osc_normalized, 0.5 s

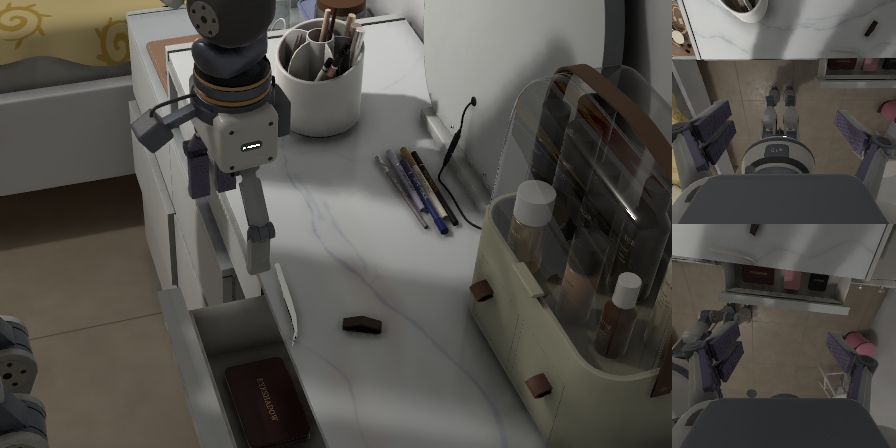R 303 -431 292, 0 0 -100, 10 -99 0, 105. L 343 -28 376, 0 0 -100, 0 -100 0, 120. Camera 113 -1171 978, 27 69 -67, 95 -32 5

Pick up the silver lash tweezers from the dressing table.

[0.227, 0.417, -0.513, 0.002, -0.003, 0.814, 0.33, 0.000, 0.000, 0.000, 0.000, 0.000, 0.000, -1.00]
